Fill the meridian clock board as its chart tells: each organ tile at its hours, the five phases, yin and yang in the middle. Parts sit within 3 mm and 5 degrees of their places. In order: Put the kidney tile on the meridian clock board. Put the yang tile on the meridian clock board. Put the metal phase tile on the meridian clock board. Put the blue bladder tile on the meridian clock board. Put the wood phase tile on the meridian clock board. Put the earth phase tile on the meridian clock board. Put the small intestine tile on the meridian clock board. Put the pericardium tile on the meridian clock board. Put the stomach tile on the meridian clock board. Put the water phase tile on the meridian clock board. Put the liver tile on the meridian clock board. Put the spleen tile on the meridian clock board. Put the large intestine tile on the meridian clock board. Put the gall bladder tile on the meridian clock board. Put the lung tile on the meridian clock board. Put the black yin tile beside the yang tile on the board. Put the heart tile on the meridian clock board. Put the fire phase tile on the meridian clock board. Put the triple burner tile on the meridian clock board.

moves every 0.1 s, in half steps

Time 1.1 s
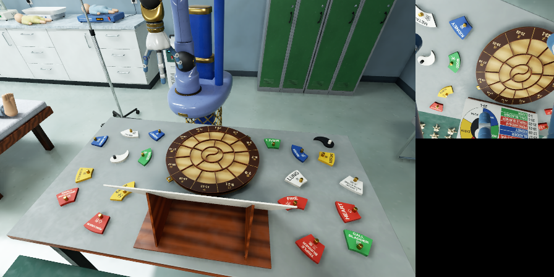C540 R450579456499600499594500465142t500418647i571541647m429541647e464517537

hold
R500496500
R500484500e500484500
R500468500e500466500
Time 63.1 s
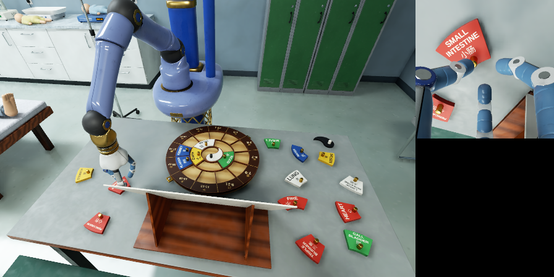C540 R417642374500600500598500480030t500477647i520512647m480511647e435527431

R480508495
R494502500500504500500
hold
hold
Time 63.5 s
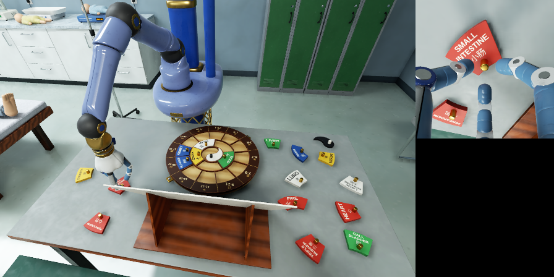C540 R413644373500600500595500470030t500477647i520512647m480511647e434528430

R500512500t500503500i497499500m502499500
R498524502t500505500i496498500m504498500
R498526502t500505500i496497500m504498500
R498522502t500505500i496497500m504497500
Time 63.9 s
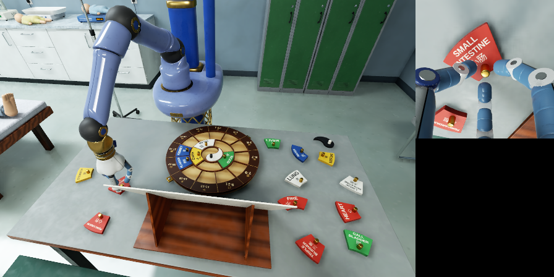C540 R413647373500600500596500470024t500481647i517510647m482510647e433531429

R500512500t500505500i496497500m504497500
Rt500505500i495498500m505497500
Rt500505500i495498500m505498500
Rt500505500i495497500m505498500
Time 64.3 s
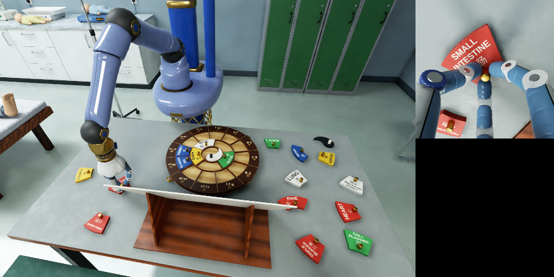C540 R413650373500600500596500471011t500488647i512507647m488507647e433532429

Rt500505500i495497500m505497500
Rt500502499i496498498m504498498
R500498500t500505496i492495495m508495495
R500486500t500509494i489493492m512493492
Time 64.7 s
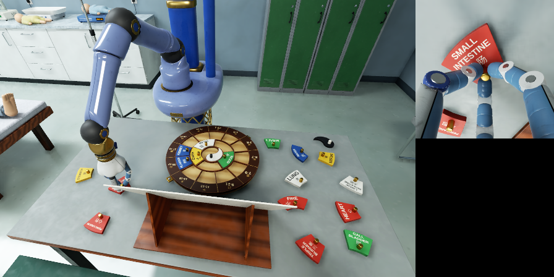C540 R413649373500600500596500471008t500489647i511506647m489506647e433531429

R502468500500498500500e511480509
R516454505500490500500m511494494
R533450510500478500500i489495494
R561458516500460500500
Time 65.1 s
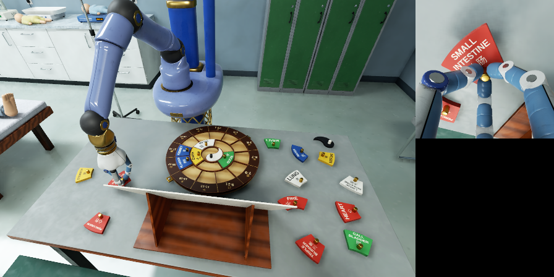C540 R416641374500600500598500479007t500489646i510506646m490506647e436525432

R585470523500444500500
R606484527500432500500
R616494532502426498500
R618500532502424498500
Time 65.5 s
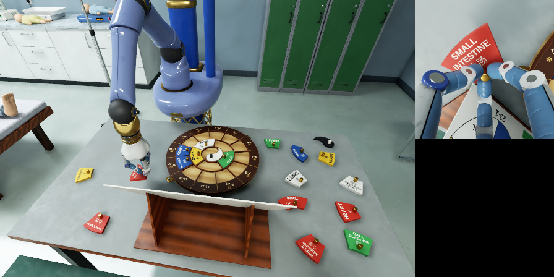C540 R438637380500600500596500526007t500489646i510506646m490506647e443517437

R618500532502422498500
R620498532500422498500
R618498532500424498500
R608500531500430500500e542494505
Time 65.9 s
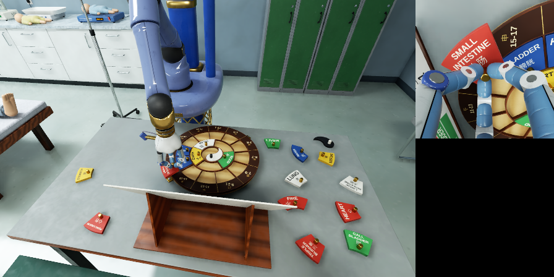C540 R463637387500600500566500575007t500489646i510506646m490506647e451514439

R597502526500438498500e540498501
R571510521502454498500e526506494
R545518513502470498500
R522524505500486500500
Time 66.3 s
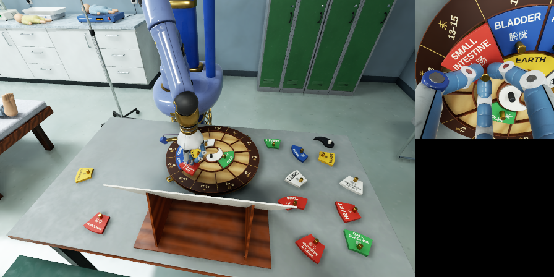C540 R479639391500600501537499593007t500489646i510506646m490506647e457514438

R508526501500496500500
R500518500
hold
hold
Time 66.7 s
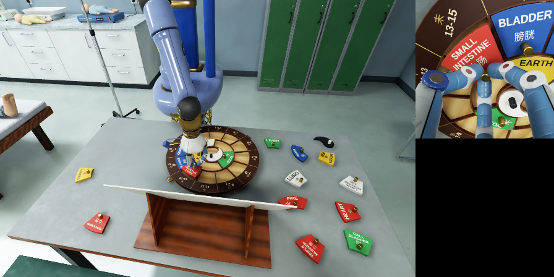C540 R480643392500600501533499594007t500489646i510506646m490506647e458517436

hold
R498504500496500498500
R496508500494500498500
R496510500
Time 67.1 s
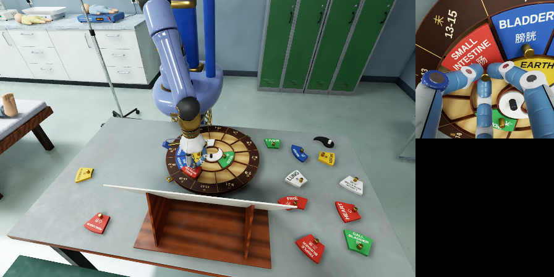C540 R480644391501600499533501594007t500489646i510506646m490506647e458517436

R498512500
R500512500
R500510500
R500506500
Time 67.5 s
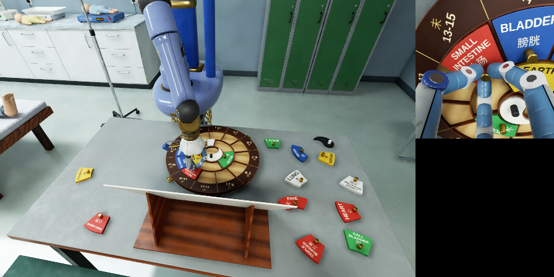C540 R480646391501600499533501594007t500489646i510506646m490506647e458518435

hold
hold
hold
Rt500504498i495497497m506497497
R500502500t500501500i499500500m501500500
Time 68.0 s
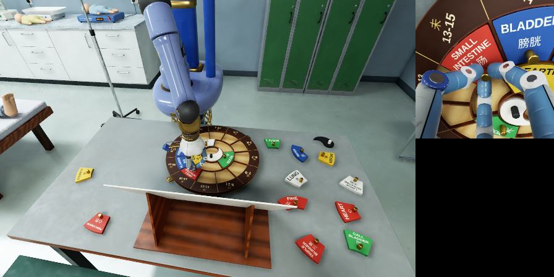C540 R480647391501600499533501594008t500489646i511506647m489506647e458518434

Rt500499500i501500500m499500500
Rt500498500i501501500m499501500
R500498502t500498500i502501500m498501500
R500492502t500497500i502501500m498501500
R500482500t500492500i507504500m493504500
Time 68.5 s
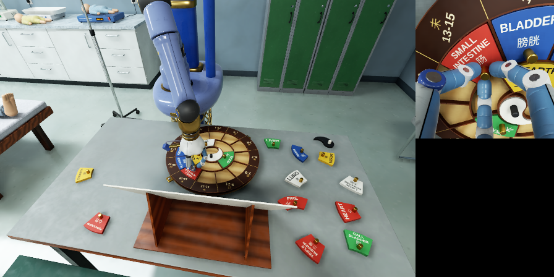C540 R480646392501600498533501594014t500486647i513508647m487507647e458518435

R496472498t500491500i507504500m493504500
R482472497500504500500
R464478496500510500500
R439484490500518500500
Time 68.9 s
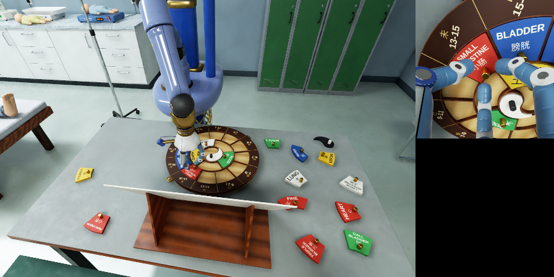C540 R474641391501600498538501593029t500478647i520511647m480511647e455515438

R413490484500526500500
R395496477500532500500
R386498471502536500500
R388500465502536500500
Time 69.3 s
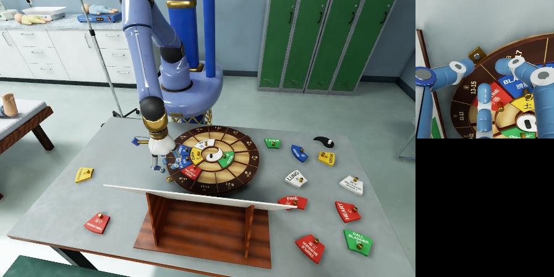C540 R455640386501600499556501583029t500477647i520511647m480511647e444515438

R392500459500536500500
R397500449500538500500e465528484
R402500442500538502500
R408502430500536502500
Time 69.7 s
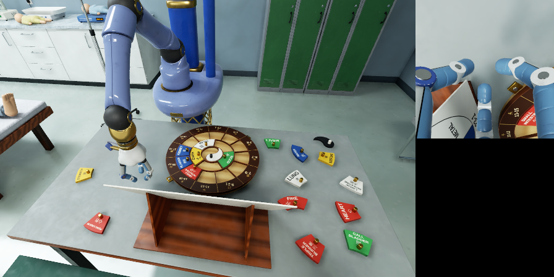C540 R430640373501600499579500561029t500477647i520511647m480511647e436521435

R413502424500536500500
R419504415500536500500
R424510409500536502500
R432516411500534502500
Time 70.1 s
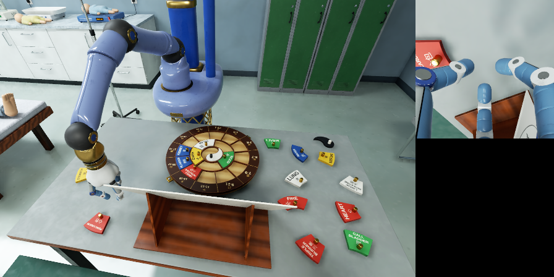C540 R414641357501600500591499541029t500477647i520511647m480511647e430538426

R441518418498530502500
R456516437498522502500
R475512458498514502500
R489508479
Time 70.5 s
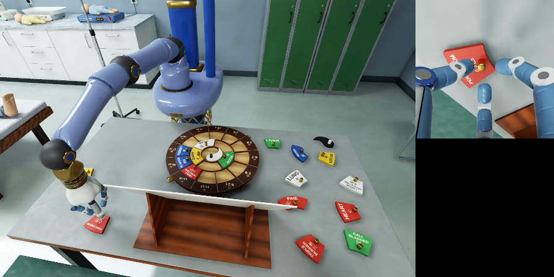C540 R404644344500600500597500524029t500477647i520511647m480511647e428563420

hold
R500500498
hold
hold
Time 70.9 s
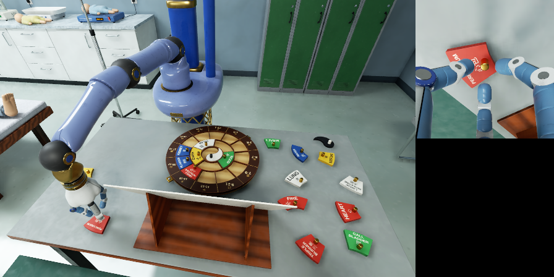C540 R404644343500600500597500524029t500477647i520511647m480511647e428565419

R500512500t500503500i497498500m504498500
R498524500t500505500i495497500m506497500
R498526500t500505500i495497500
R498518500t500505500i495497500m506497499
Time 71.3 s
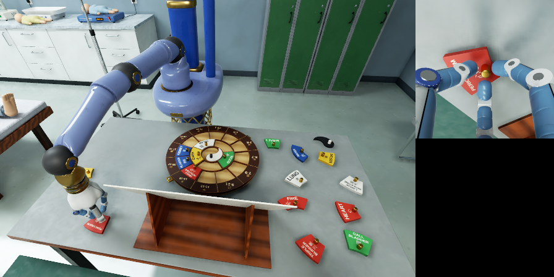C540 R404648343500600500597500524019t500482647i515509647m485508647e428568419

R500510500t500505500i495497499m506497499
Rt500505500i495497500m505497500
R500500500t500505500i495497500m504497500
Rt500505500i498499500m502498500
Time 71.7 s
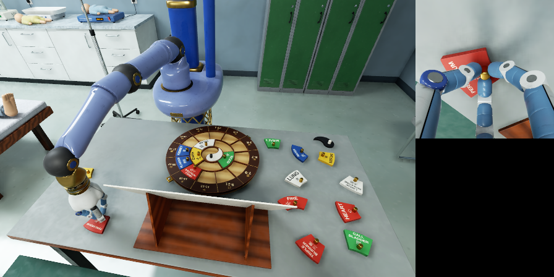C540 R404649343500600500597500524009t500487647i511506648m490506648e428569419

Rt500503498i496498497m504498497
Rt500505497i492495495m509495495
R500498500t500508495i488493492m512493492
R500484500
R502468502500502500500i489494494m511494494
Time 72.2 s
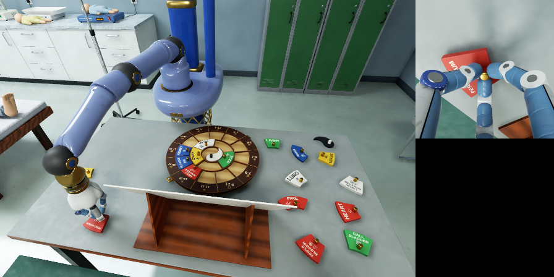C540 R404648343500600500597500524007t500488646i510506646m491505646e428568419

R509454513500510500500
R522448525500518500500
R543454549500530500500
R560468570502544500500
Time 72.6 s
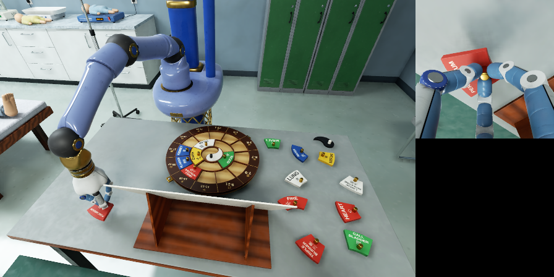C540 R409639348500600499599500511007t500488646i510506646m491505646e429547423

R572482589502554500500
R580494595502560498500
R582498599502562498500
R582500597502562500500e566428538
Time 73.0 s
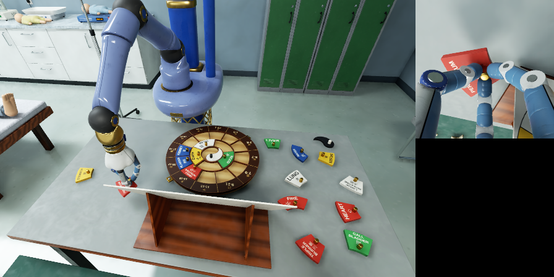C540 R427637371500600498593499463007t500488646i510506646m491505646e439524432

R582498597502562500500e570438539
R582498597504564498500e566446538
R582500597504564498500
R582500597502562500500
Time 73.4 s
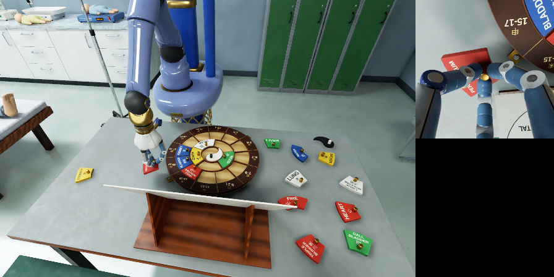C540 R445637392500600498566499425007t500488646i510506646m491505646e454511441

R582500597502562500500
R582500597502562498500
R582500595502562498500
R580498595502562498500
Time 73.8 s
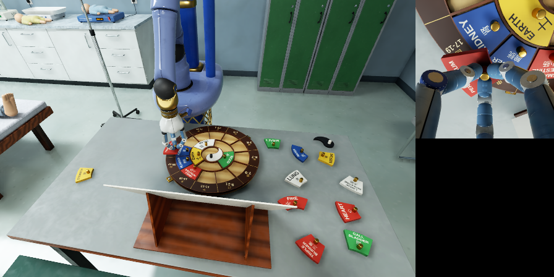C540 R462637413500600498525498403007t500488646i510506646m491505646e466504451

R574498589502556500500
R565502578502550500500
R548510559502538498500
R530520538502524498500
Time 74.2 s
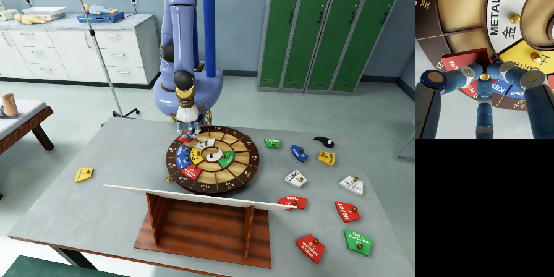C540 R475638428500600498492498400007t500488646i510506646m491505646e475500460

R515526517502512498500
R506526504
R500516500
hold
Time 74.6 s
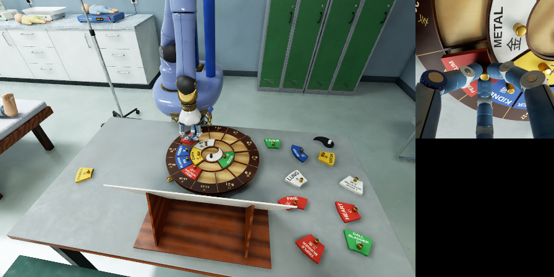C540 R476643429500600499488499401007t500488646i510506646m491505646e476503456

hold
hold
R502506498500496502500
R504510498500494504500
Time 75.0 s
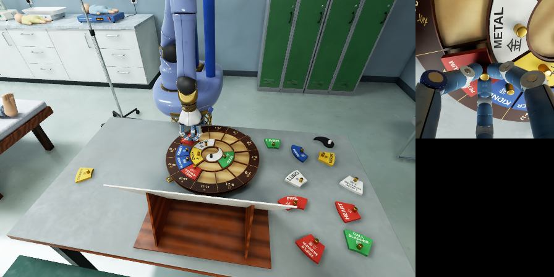C540 R476644429499600499490499400007t500488646i510506646m491505646e477503455

R504512500500496504500
R502512502
R500512500
R500512500
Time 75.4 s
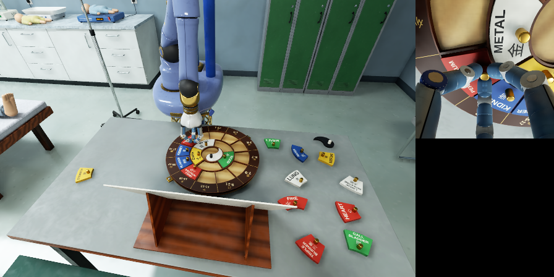C540 R477646429498600499491498400007t500488646i510506646m491505646e479505453

hold
hold
hold
R498500500t500504498i495497497m506497497
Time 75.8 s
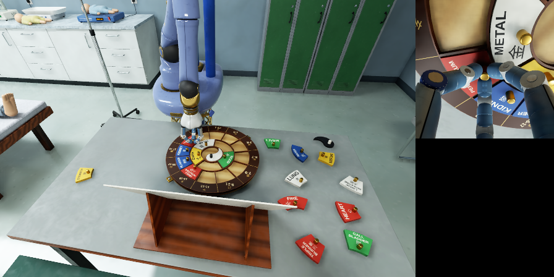C540 R477647429498600499491498400007t500488646i510506646m491505646e479506452

R498502500t500499500i499500500m501500500
Ri501500500m499500500
Rt500499500i501501500m498501500
R500498500t500498500i502501500
R500492500t500497500i502501500m498502500
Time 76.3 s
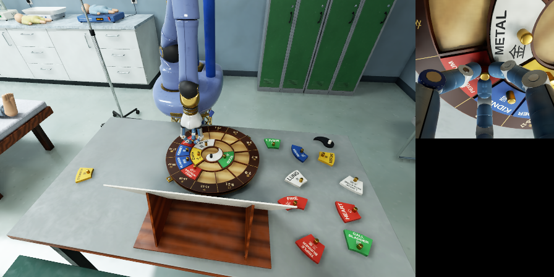C540 R476647429498600499491498400011t500486647i512507647m489506647e478506452

R500482500t500492500i507504500m492505500
R498474500t500492500m492505500
R486474495502496500500
R467478488502492500500i503502500
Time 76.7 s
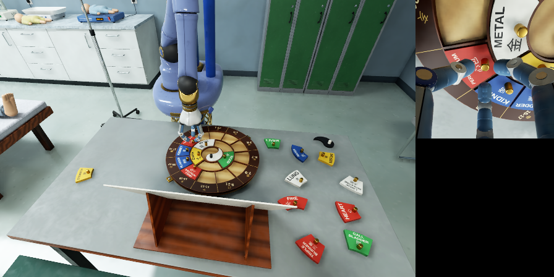C540 R475642429498600499493499400027t500478647i519510647m482511647e478503456

R439486478500486500500
R416492471500482500500
R398496463500478500500
R388498459500474500500
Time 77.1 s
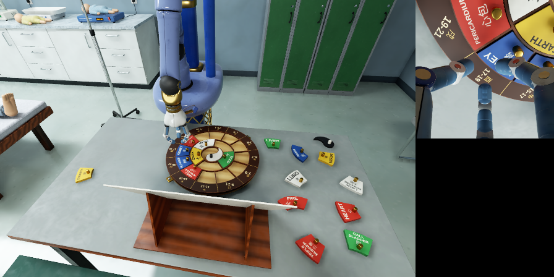C540 R458640423499600499506499400030t500477647i520512647m481511647e466502453

R384500459500472500500e432512474
R382500458500472500500
R384500459500472500500
R384500458500474500500
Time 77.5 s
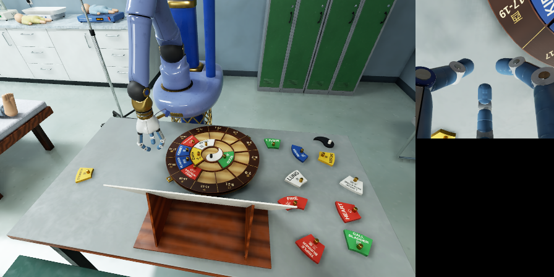C540 R433640414499600499527500404030t500477647i520512647m480511647e450505448

R384500459500474500500
R384500458500474502500
R384500459498474502500
R384502459498472500500
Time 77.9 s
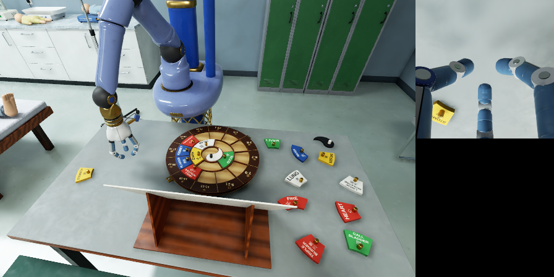C540 R408640404499600500545500411030t500477647i520512647m480511647e434512444

R382504458500472500500
R384508459500474500500
R394514461498476500500
R406516466498478502500
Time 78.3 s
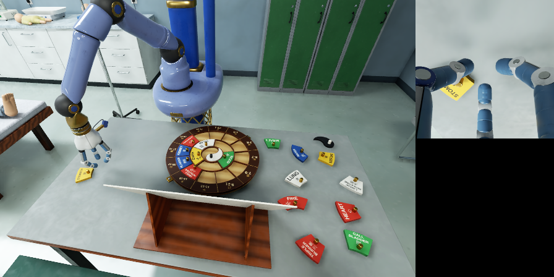C540 R383642396501600501562500422030t500477647i520512647m480511647e419523441

R431514476498484502500
R457512483498490502500
R481506491
hold
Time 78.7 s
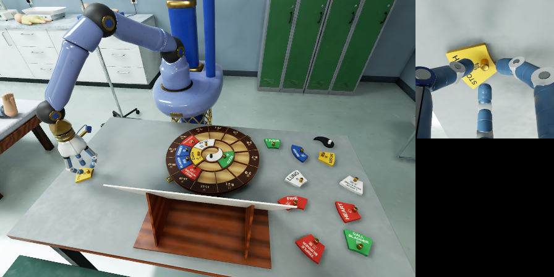C540 R372644392500600500569500427030t500477647i520512647m480511647e412530440

hold
R502500500500500500500
R500500500
hold
R500502500t500503500i498499500m503498500
R500512502t500505500i496497500m505497500
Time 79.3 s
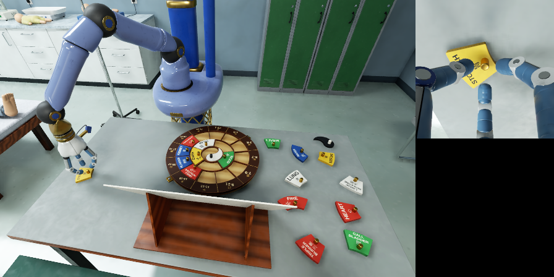C540 R372644392500600500569500427029t500478647i520511647m481511647e412530440

R500524502t500505500i496497500
R500526502t500505500i495497500m505497500
R500520500t500505500i495498500m505497500
R500512500t500505500i495498500m505497500
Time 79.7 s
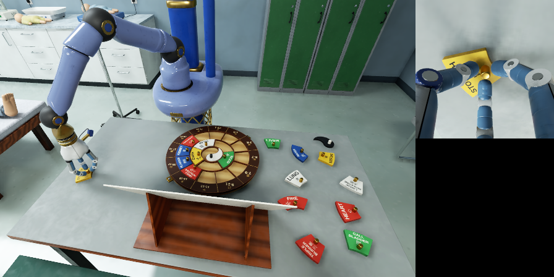C540 R372649392500600500569500427016t500484647i514508647m487508647e411533439

Rt500505500i495497500m505497500
Rt500505500i495497500m505497500
Rt500501500i498499499m502499499
Rt500504497i494497496m506496496
